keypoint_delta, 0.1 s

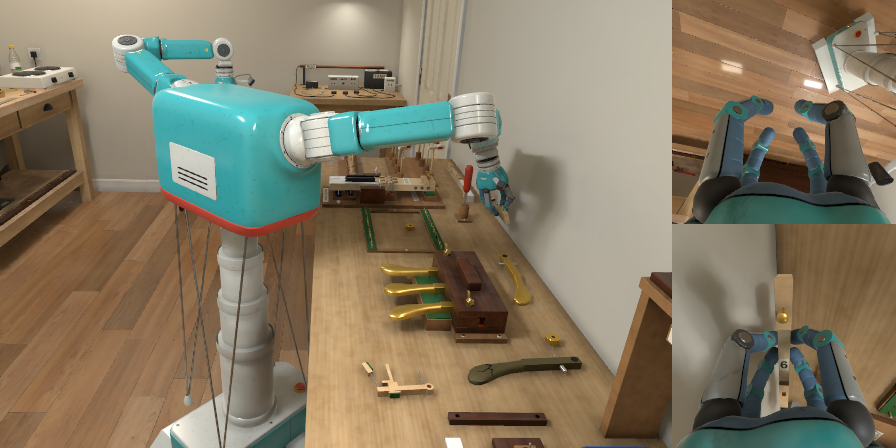R 460 533 1308, 35 94 1, -67 25 70, 15, tips 0 -14 122, 15 0 122, 0 15 123, -14 0 122. L -368 391 1791, 0 100 1, 90 0 -44, 35, tips 0 25 123, 25 0 123, 0 -24 123, -24 0 123. Base. Camera 1460, 1 41 91, 100 -2 0

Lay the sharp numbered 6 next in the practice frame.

R500469500490503510510496490t500510494i483500490m500481489r517500491 L500500500504500498496500502i501500500m500500500r500500500
